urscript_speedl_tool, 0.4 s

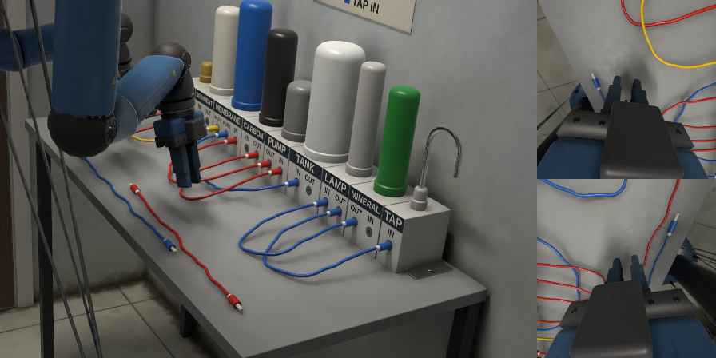R -100 594 1406, 22 97 -14, -54 1 -84, 18. L -294 593 1726, -3 97 25, 100 1 8, 22. Base. Camera 684, 3 38 92, 100 -9 0

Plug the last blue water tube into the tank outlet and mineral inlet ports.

speedl(in_tool([0.071, 0.194, 0.056, -0.23, -0.01, 0.82]), a=5) # right
rq_move(205) # right
speedl(in_tool([-0.079, -0.125, 0.018, 0.20, 0.01, -0.84]), a=5) # left
rq_move(196) # left
set_base([0.000, 0.000, 0.000])
